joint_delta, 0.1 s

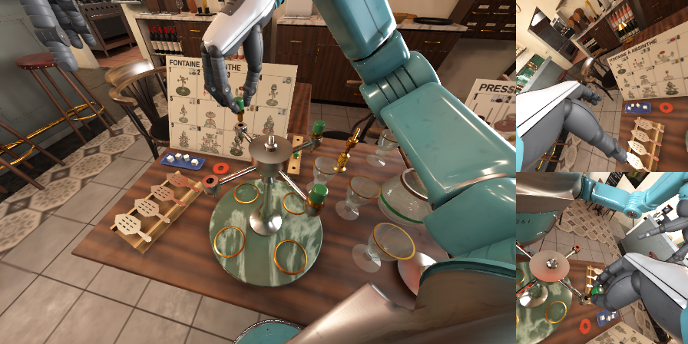R joints 108 35 -47 93 114 -101 -26, 490 -135 288, 1 -1 -100, -8 100 -1, 9, tips 15 33 124, 24 57 126, 6 56 125. L joints 129 12 -59 84 71 -115 64, 549 48 372, 0 0 -100, -100 0 0, 96, tips 15 12 123, 21 -106 124, 4 -106 125. Torso joints 136. Base. Camera 220 -36 424, 60 -30 -74, -45 -89 0

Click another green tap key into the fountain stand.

R498501500502500502500491t501513496i498492497m500495498 B500500500
